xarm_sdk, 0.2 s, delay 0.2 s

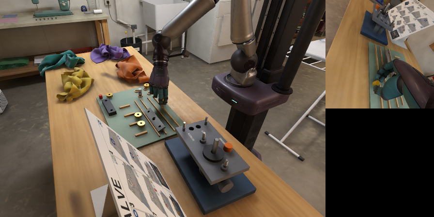R 468 -18 33, 0 -1 -100, 50 87 -1, 15, tips 15 32 124, 24 63 125, 6 62 125, -10 40 66, -21 39 60. Base. Camera 793 585 492, -38 -71 -59, -89 46 1
arm.set_servo_cartesian([468.5, -18.2, 33.2, -179.4, 0.1, 150.2])
arm.set_gripper_position(137)
arm.move_thumb(14.8, 32.2, 124.5)
arm.move_index(24.1, 63.2, 125.3)
arm.move_middle(5.9, 62.2, 125.4)
arm.move_ring(-9.8, 40.2, 66.3)
arm.move_little(-21.1, 39.0, 59.9)
base.move(0.0, 0.0, 0.0)

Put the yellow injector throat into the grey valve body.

arm.set_servo_cartesian([468.5, -18.3, 33.2, -179.4, 0.1, 150.2])
arm.set_gripper_position(0)
arm.move_thumb(14.8, 39.4, 124.5)
arm.move_index(24.1, 55.6, 125.4)
arm.move_middle(5.9, 54.7, 125.5)
arm.move_little(-20.9, 39.0, 60.1)
base.move(0.0, -0.2, 0.0)
